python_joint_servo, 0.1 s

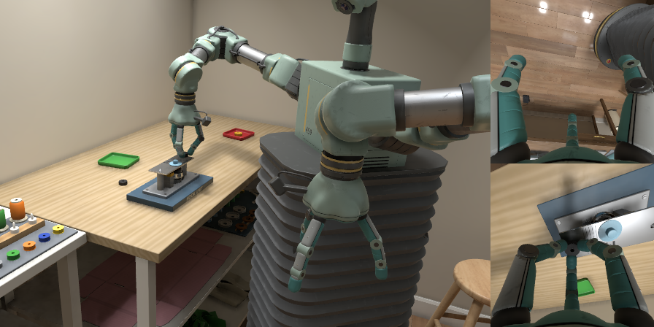R joints 118 61 -122 128 -112 91 -149, 382 -302 107, 0 0 -100, 100 6 0, 18, tips 0 -18 145, 15 9 145, -15 7 146. L joints 15 112 -14 132 -100 93 -84, 281 427 176, 0 0 -100, 0 -100 0, 142, tips 0 82 147, 71 -41 147, -71 -41 147. Torso joints 304. Base. Camera 599 954 555, -29 -89 -35, -96 29 6
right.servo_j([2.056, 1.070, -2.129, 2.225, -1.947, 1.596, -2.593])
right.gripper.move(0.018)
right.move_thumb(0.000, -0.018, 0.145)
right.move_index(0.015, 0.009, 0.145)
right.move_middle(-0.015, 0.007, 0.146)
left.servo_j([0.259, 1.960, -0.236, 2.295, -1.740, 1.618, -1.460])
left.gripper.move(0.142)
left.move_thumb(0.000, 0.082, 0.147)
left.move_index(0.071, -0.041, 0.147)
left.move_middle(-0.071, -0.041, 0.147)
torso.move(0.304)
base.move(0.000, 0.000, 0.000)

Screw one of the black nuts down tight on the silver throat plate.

right.servo_j([2.055, 1.070, -2.118, 2.228, -1.946, 1.607, -2.494])
right.gripper.move(0.004)
right.move_thumb(0.000, -0.008, 0.141)
right.move_index(0.002, 0.000, 0.138)
right.move_middle(0.000, 0.001, 0.138)
left.servo_j([0.264, 1.960, -0.241, 2.296, -1.740, 1.617, -1.460])
